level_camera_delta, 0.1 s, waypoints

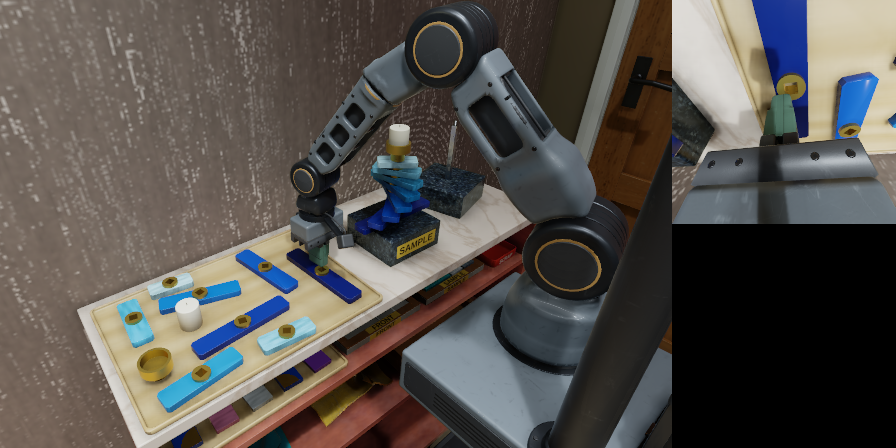R -41 545 748, 0 100 -1, -72 -1 -69, 0. Base. Camera 581, 0 53 85, 100 1 0

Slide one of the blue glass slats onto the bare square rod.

R505482492501499500540 B500500500
